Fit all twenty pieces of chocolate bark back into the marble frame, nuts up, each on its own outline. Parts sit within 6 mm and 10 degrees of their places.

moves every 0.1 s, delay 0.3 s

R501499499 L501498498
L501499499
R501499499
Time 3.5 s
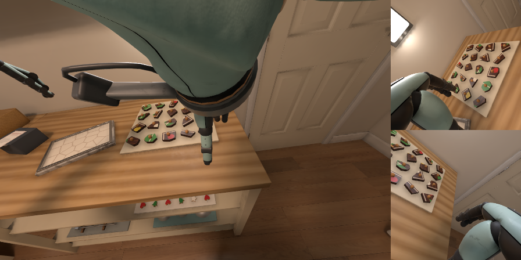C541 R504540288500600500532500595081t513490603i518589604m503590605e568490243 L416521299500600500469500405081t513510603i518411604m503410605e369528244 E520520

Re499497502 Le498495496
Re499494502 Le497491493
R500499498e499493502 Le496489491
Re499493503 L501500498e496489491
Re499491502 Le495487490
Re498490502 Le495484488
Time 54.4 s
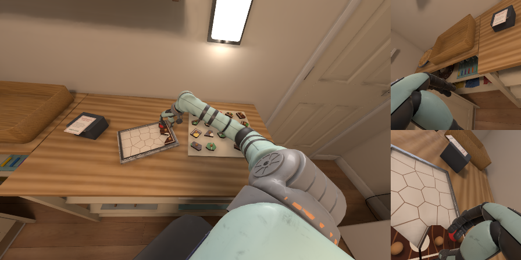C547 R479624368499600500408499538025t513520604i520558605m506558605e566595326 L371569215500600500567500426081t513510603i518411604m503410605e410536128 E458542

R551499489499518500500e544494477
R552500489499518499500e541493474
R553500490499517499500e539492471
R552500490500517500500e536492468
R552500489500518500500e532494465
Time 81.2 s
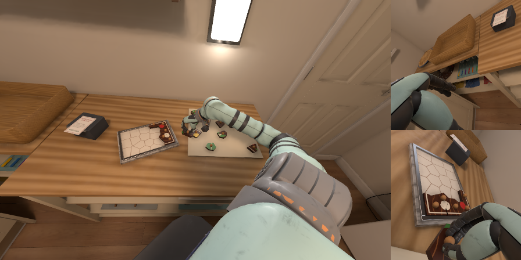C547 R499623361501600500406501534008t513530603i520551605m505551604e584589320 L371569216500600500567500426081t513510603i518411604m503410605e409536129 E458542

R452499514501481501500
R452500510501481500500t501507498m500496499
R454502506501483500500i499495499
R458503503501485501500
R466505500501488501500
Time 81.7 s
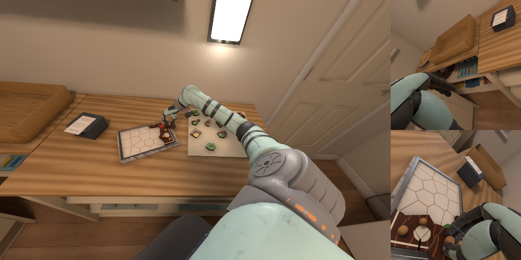C547 R473623371501600499400501499008t514530603i520551605m505551604e555590332 L371569216500600500567500426081t513510603i518411604m503410605e409536128 E458542

R476508499501491500500
R486508498501494500500
R493506498
R498502499500499500500
hold
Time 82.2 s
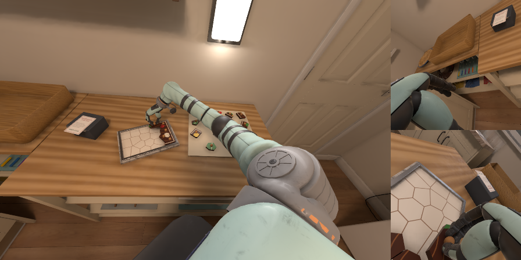C547 R457627372500600500402500478008t514530603i520550605m505550605e535588333 L371569215500600500567500426081t513510603i518411604m503410605e410537128 E458542

hold
R501503500501498501500
R501507500501495501500
R501509500t501508498
R501509500
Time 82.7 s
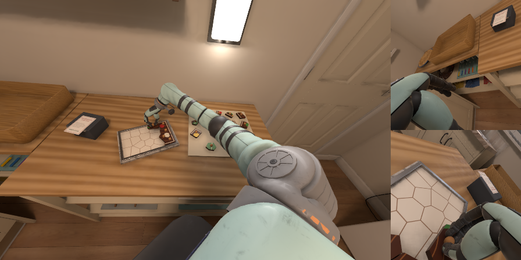C547 R456628372500600500403500476008t514530603i520550605m505550605e533588333 L371569215500600500567500426081t513510603i518411604m503410605e410537128 E458542

R502508500
R502507500
R502505500
R502503500
R503502501
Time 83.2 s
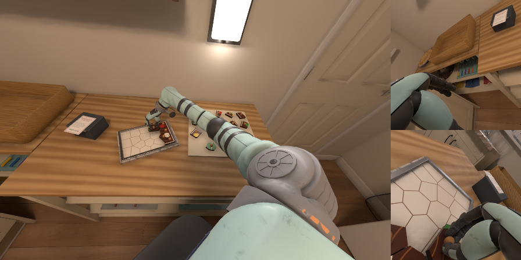C547 R456634372500600500404500473008t514530604i520550605m505550605e532590332 L371569215500600500567500426081t513510603i518411604m503410605e410537128 E458542

R503501502
R503500501
hold
hold
Rt501506498i499496499m500497499
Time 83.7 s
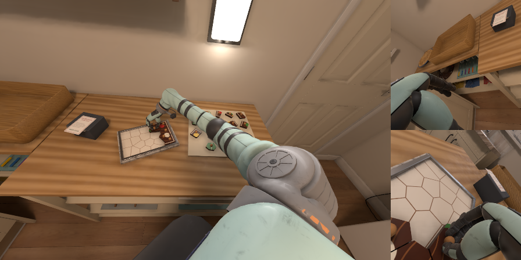C547 R457635373500600500404500473007t514530604i520550605m505550605e532590332 L371569215500600500567500426081t513510603i518411604m503410605e410537128 E458542

Rt500502500i500499500m500499500
Rt500499500i500501500m500501500
Rt500499500i500501500m500501500
Rt500498500i500502500m500502500
Rt500497500i500503500m500503500
Rt500494500i500507500m500506500
Ri500507500
R501499500t499494500i500507500
Rt499495500i500506500
R501498499t499495501
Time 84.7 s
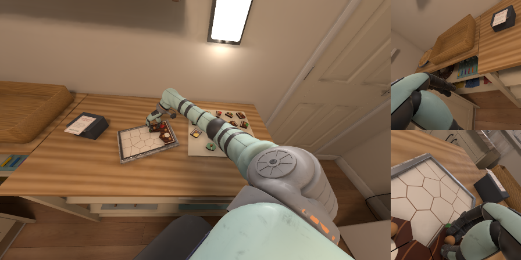C547 R457635373500600500404500473018t514525604i520555605m505556605e532590332 L371569215500600500567500426081t513510603i518411604m503410605e410537128 E458542

R501494499t499496501
R502488500t499500500i500502500
R503481500500500500500t500506499i500498500m500498500
R507477499500501500500t500502500i500499500m500500501
R517477499500504500500t500502500i500500501m500499500
